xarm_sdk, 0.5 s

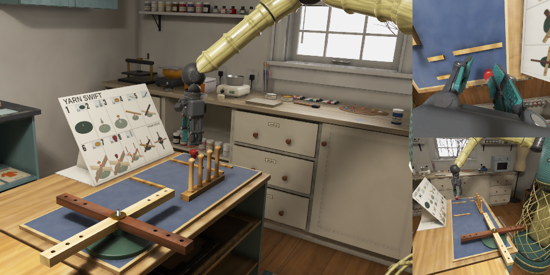R 792 -482 103, -1 1 -100, 73 -68 -1, 43. Base. Camera 376 868 525, 25 -93 -28, -96 -27 4
arm.set_servo_cartesian([792.3, -482.4, 102.8, -179.4, -0.2, 47.0])
arm.set_gripper_position(330)
base.move(0.0, 0.0, 0.0)

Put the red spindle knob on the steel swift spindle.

arm.set_servo_cartesian([794.2, -526.8, 79.9, -179.9, 0.2, 48.9])
base.move(0.1, 0.0, 0.0)
